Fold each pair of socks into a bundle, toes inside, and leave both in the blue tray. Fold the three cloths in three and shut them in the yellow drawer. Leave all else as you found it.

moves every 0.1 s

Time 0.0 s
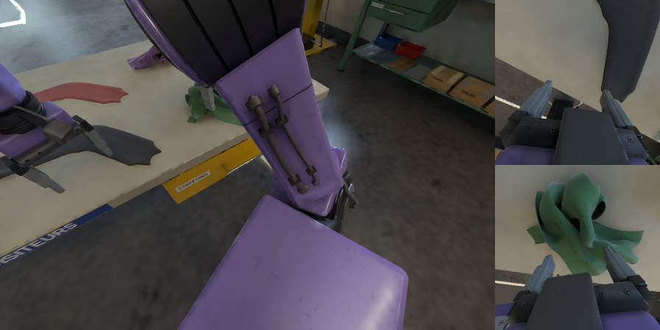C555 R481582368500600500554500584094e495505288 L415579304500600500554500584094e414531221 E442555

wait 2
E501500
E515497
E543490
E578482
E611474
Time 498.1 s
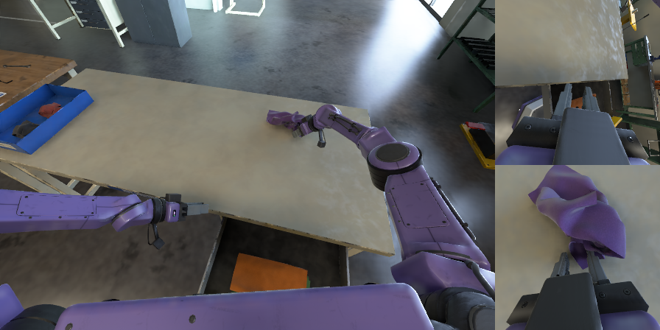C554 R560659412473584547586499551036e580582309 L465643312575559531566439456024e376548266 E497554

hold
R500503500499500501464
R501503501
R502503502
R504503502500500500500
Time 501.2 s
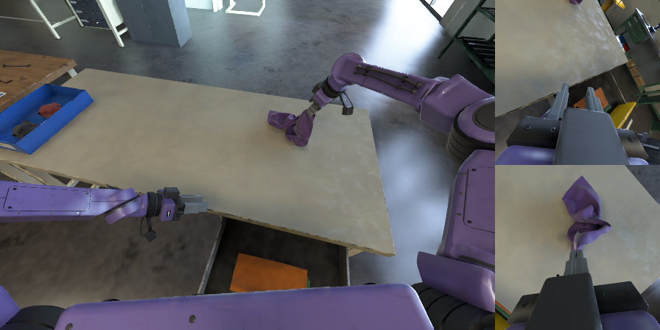C554 R560615396482593531574493566002e594549301 L466635312579556527554458427034e380540265 E497554

R485451472495488493500 L502491500509508501500
R484451471495487494500 L502490501509508501500
R482452470495486494500 L501490501509508501500
R481452469496486494500 L501490501509508502500
R479453468496486494500e498477488 L502489501509508502500
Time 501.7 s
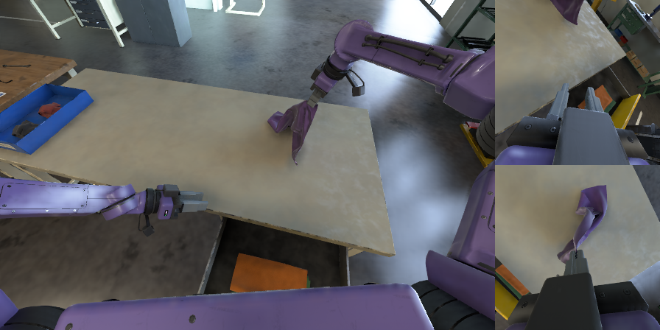C554 R554597385485596523562491578002e594538296 L466632312580554525547469417034e381538265 E497554

R478454467496486494500e497478489 L502489501509509502500
R477455466496486494500e495479489 L502489501509509501500
R476456465496486494500e494479489 L502489502509509500500
R476458464496486493500 L503489503508508498500
R475460463495486493500 L504488503508508496500
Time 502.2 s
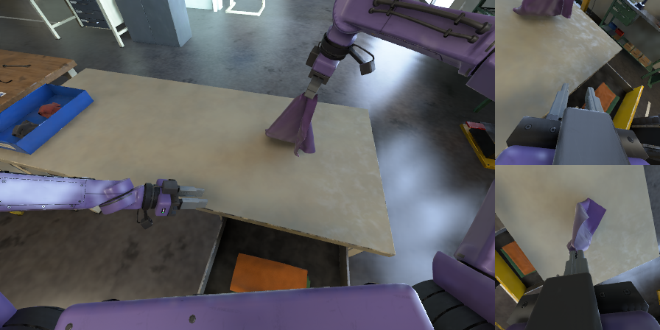C554 R545580372490598516546490588002e593530291 L467627313583552522537479409034e382535264 E497554

R476463462495485494500 L504487504507508494500e501501503
R475465462495486495500 L504487504507508494500
R475467461496486496500 L505487506507508494500
R475468460496486496500 L506487507507509494500
R475469458496486496500 L507487508507509494500
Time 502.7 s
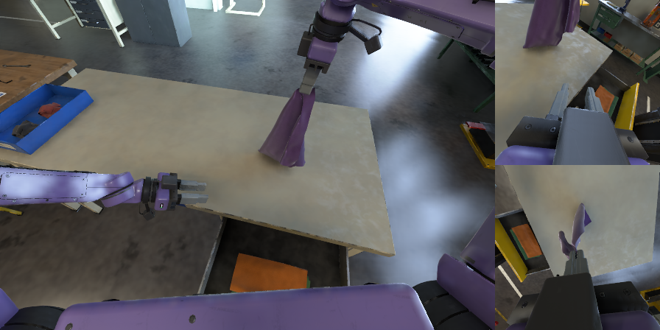C554 R536567358494599510529492595002e590522286 L469623315589543517525485404034e382535266 E497554

R474470456496486496500 L507487509507509494500
R473472455496486497500e493485487 L507487510507508494500
R473473454496486497500e493486487 L507486511507508494500
R473475453495487497500 L507486512507508494500
R473476452496487497500 L507486512507508494500
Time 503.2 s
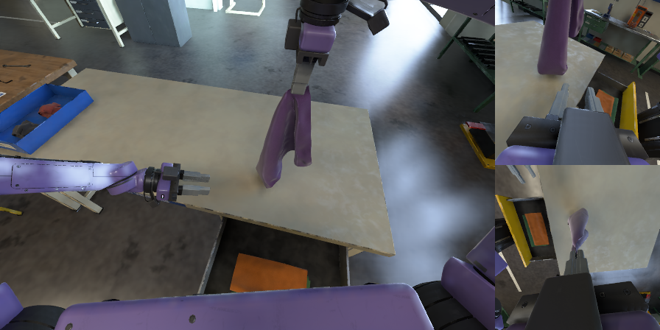C554 R526557341497600504512496599002e587516281 L472617319593535510513493401034e383537269 E497554

R474479453496487497500 L507487511507508494500
R475481456496488498500 L507488510506507494500
R479485463497490498500 L506490509505506495500
R484489471497492498500 L505492507504505497500
R490493481
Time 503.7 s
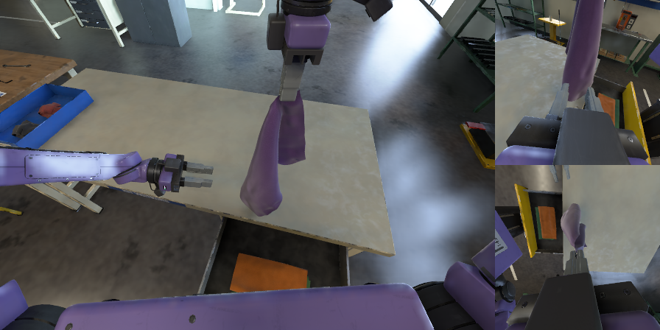C554 R518551326500600500498500600002e584511276 L474613322596528504504499400034e384540272 E497554

hold
R498498496 L501499501500500499500
hold
hold
hold
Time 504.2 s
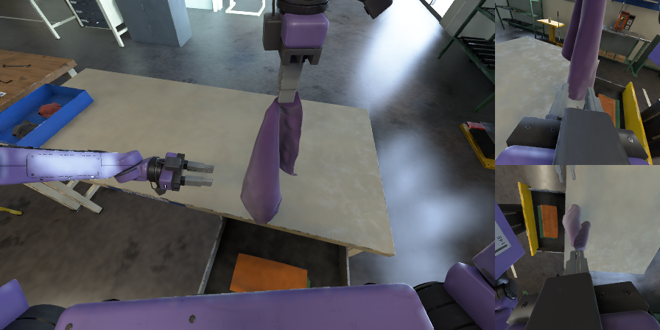C554 R517550325500600500497500600002e582510275 L475613323596528503503500400034e385540273 E497554

hold
hold
hold
hold
hold
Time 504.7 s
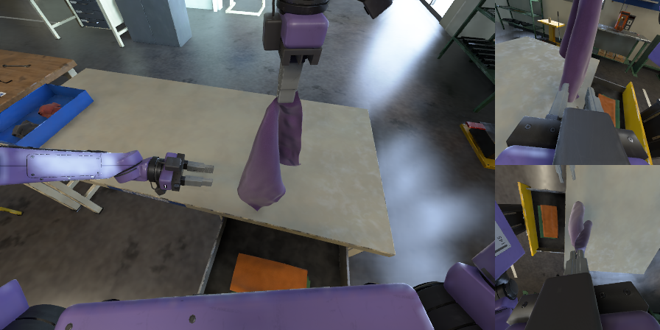C554 R517550325500600500497500600002e582510275 L475613323596528503504500400034e385540273 E497554

hold
hold
hold
hold
hold
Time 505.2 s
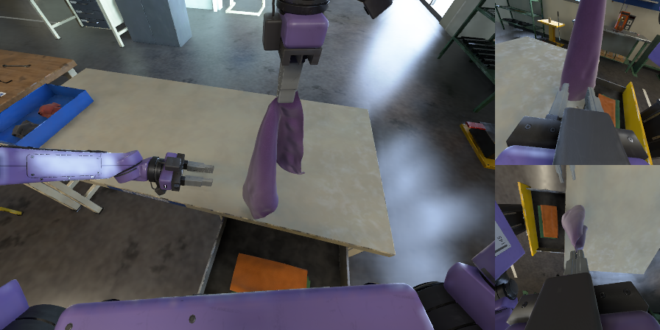C554 R517550325500600500497500600002e582510275 L475613323596528503504500400034e385540273 E497554

hold
hold
hold
hold
hold
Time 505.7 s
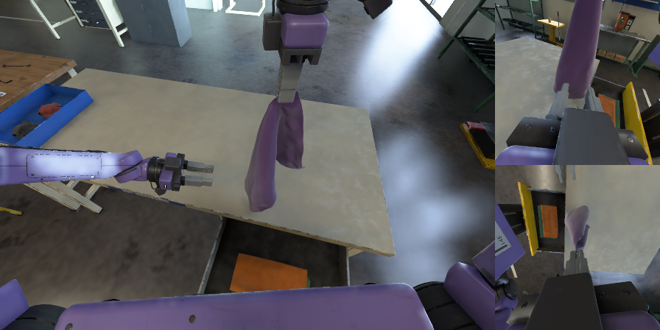C554 R517550325500600500497500600002e582510275 L475613323596528503504500400034e385540273 E497554

hold
hold
hold
hold
hold
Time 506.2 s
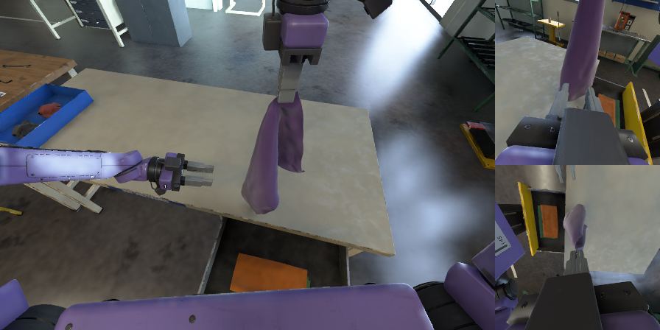C554 R517550325500600500497500600002e582510275 L475613323596528503504500400034e385540273 E497554

hold
hold
hold
hold
hold
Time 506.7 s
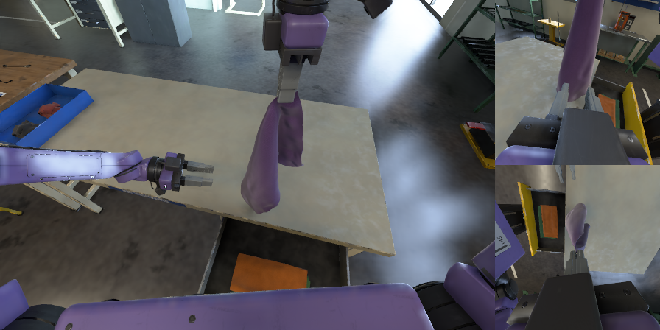C554 R517550325500600500497500600002e582510275 L475613323596528503504500400034e385540273 E497554

hold
hold
hold
hold
hold
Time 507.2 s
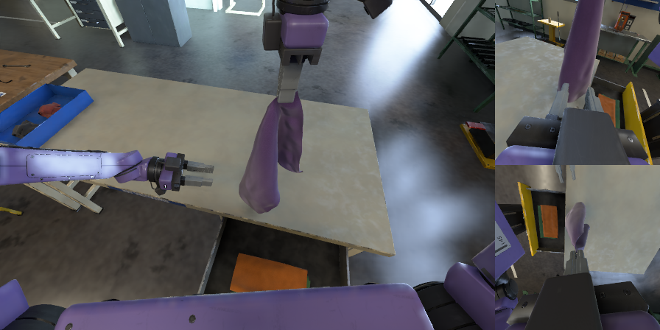C554 R517550325500600500497500600002e582510275 L475613323596528503504500400034e385540273 E497554

hold
hold
hold
hold
hold
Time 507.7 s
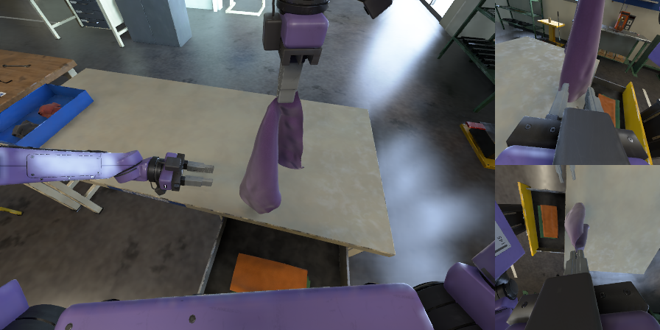C554 R517550325500600500497500600002e582510275 L475613323596528503504500400034e385540273 E497554

hold
hold
hold
hold
hold
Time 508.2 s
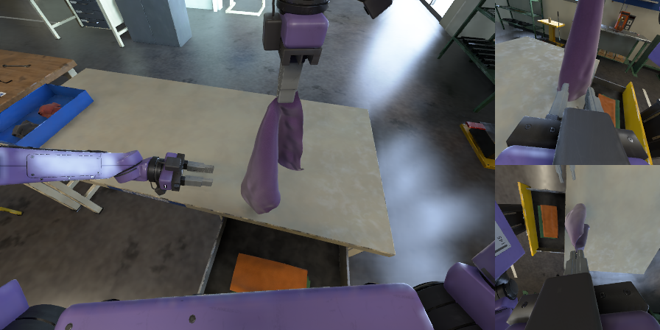C554 R517550325500600500497500600002e582510275 L475613323596528503504500400034e385540273 E497554

hold
B500500499
B494500491
B483500475
R502499498 B470501459
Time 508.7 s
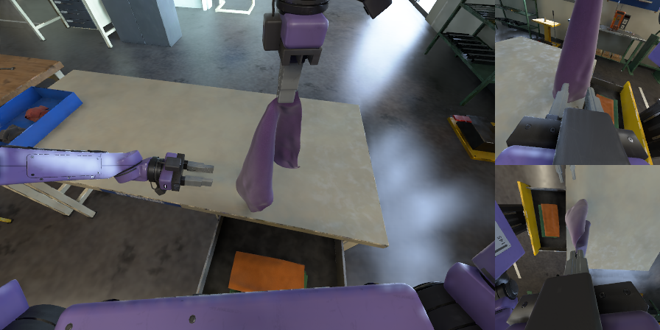C555 R517550324501600499497501600002e583510273 L475613322596527503504499400034e385540271 E497554

R504498494 B460501451
L503497495 B455502444
B455502442
B460501447
R499501503 B469500461
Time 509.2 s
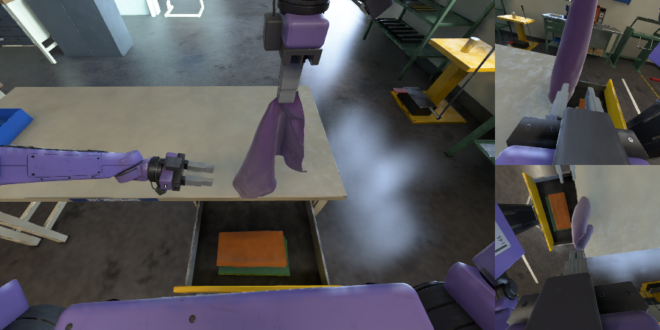C554 R517550325500600500497500600002e582510276 L475613323596528503504500400034e384540274 E497554

B482500476
R499501503
R497501504 L497501503
hold
hold
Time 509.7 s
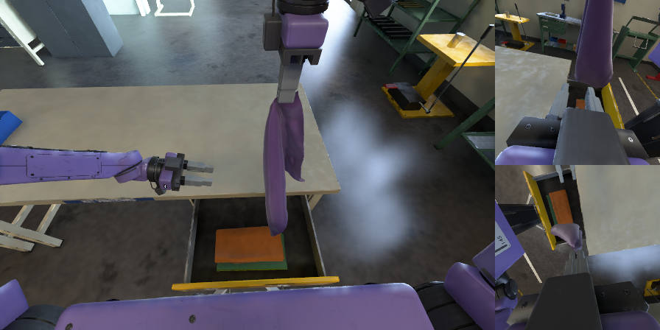C555 R517550325501600499497501600002e583510274 L475613323596527503504499400034e385540272 E497554

R501499498 L501499498
hold
hold
hold
hold
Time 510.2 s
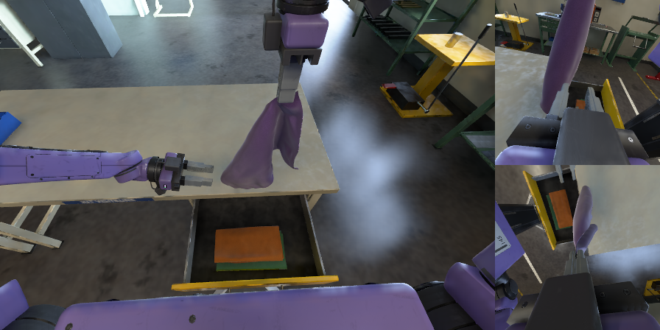C554 R517550325500600499497501600002e582510275 L475613323596528503504500400034e384540272 E497554

hold
hold
hold
hold
hold
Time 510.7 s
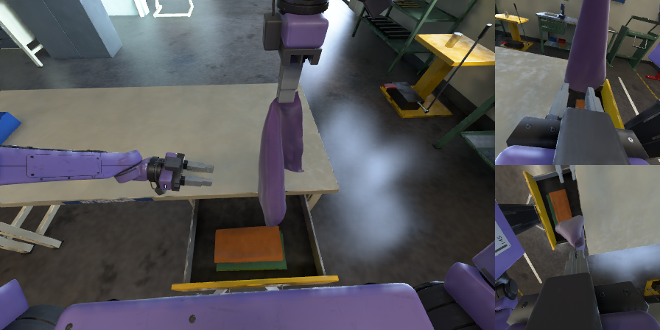C554 R517550325500600500497500600002e582510275 L475613323596528503504500400034e384540273 E497554

hold
hold
hold
hold
hold
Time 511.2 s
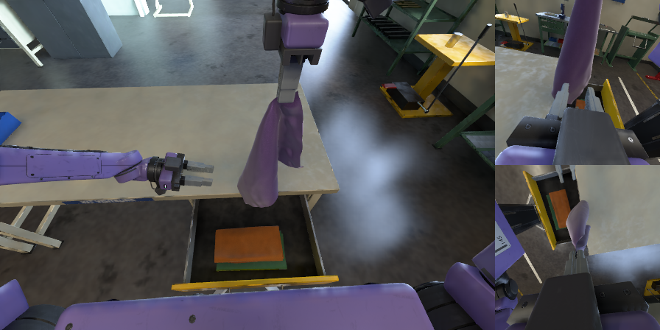C554 R517550325500600500497500600002e582510275 L475613323596528503504500400034e384540273 E497554

hold
hold
hold
hold
hold
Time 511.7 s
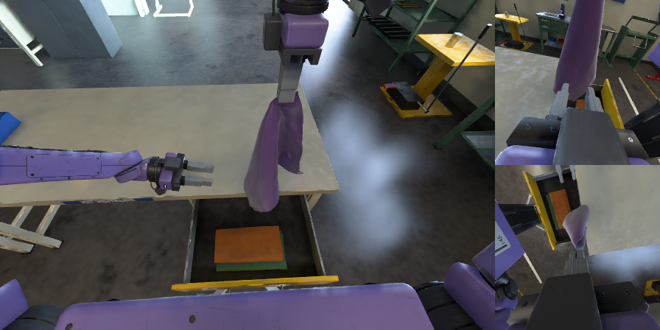C554 R517550325500600500497500600002e582510275 L475613323596528503504500400034e384540273 E497554

hold
hold
hold
hold
hold
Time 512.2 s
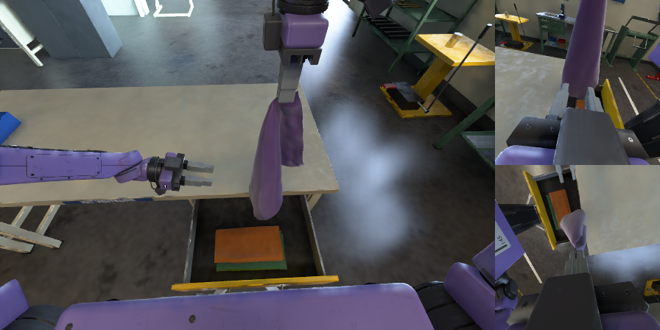C554 R517550325500600500497500600002e582510275 L475613323596528503504500400034e384540273 E497554

hold
hold
hold
hold
hold
